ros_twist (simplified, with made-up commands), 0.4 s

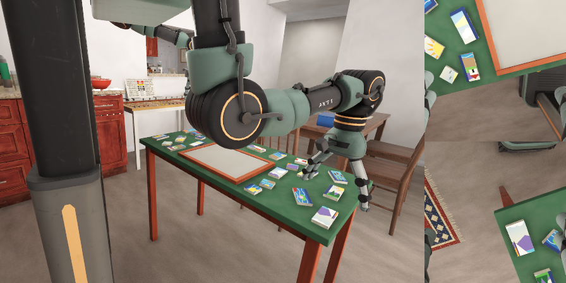R 432 -237 165, 0 0 -100, 0 100 0, 126, tips 0 -75 146, 12 74 147, -12 74 147. L 363 473 274, 0 0 -100, -3 -100 0, 126, tips 0 75 145, 12 -74 147, -12 -74 147. Base. Camera -48 -513 422, 45 84 -32, 89 -46 5

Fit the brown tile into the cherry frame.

right_twist: {linear: {x: 0.000, y: 0.000, z: 0.000}, angular: {x: 0.00, y: 0.00, z: 0.00}}
right_gripper: {position: 0.126}
right_thumb: {thumb_x: 0.000, thumb_y: 0.000, thumb_z: 0.000}
right_index: {index_x: 0.000, index_y: 0.000, index_z: 0.000}
right_middle: {middle_x: 0.000, middle_y: 0.000, middle_z: 0.000}
left_twist: {linear: {x: -0.090, y: 0.003, z: -0.151}, angular: {x: 0.01, y: -0.01, z: -0.73}}
left_gripper: {position: 0.126}
left_thumb: {thumb_x: 0.000, thumb_y: 0.000, thumb_z: 0.000}
left_index: {index_x: 0.000, index_y: 0.000, index_z: 0.000}
left_middle: {middle_x: 0.000, middle_y: 0.000, middle_z: 0.000}
cmd_vel: {linear: {x: 0.000, y: 0.000}, angular: {z: 0.000}}
